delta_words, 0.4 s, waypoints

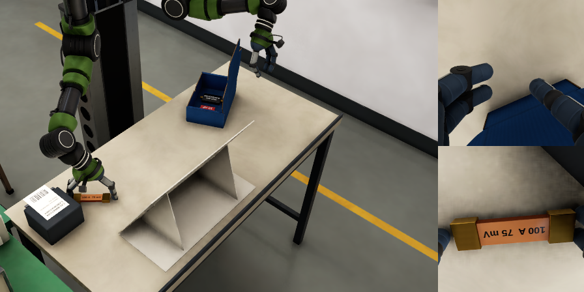R -327 1197 1000, -1 100 -2, -100 -1 -6, 118, tips 0 -68 145, 12 67 147, -12 66 147. L 208 1004 1436, 15 98 -14, -68 0 -73, 35, tips 0 26 146, 12 -25 147, -12 -25 147. Base. Camera 2012, 4 69 72, 100 -5 0

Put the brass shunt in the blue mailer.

R right 0 tipaway 0 close 49t500531502i500478502m500476502 L right 0 close 1t500500500i500500500m500500500
